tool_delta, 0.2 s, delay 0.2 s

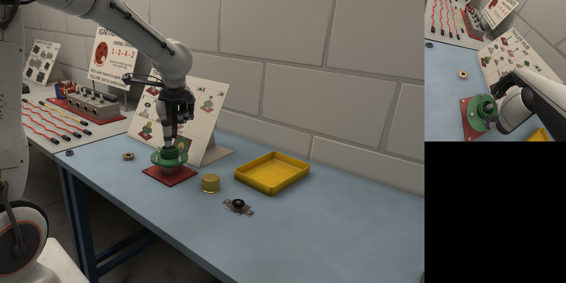R -125 365 898, 0 100 0, -6 0 100, 62, tips 21 24 177, 34 108 178, 9 108 178, -14 57 88, -31 56 80. Camera 492, 1 39 92, 100 -2 0

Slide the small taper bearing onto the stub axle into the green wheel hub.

R500500478501500500499t500500500i500500500m500500500r500500504l501500502
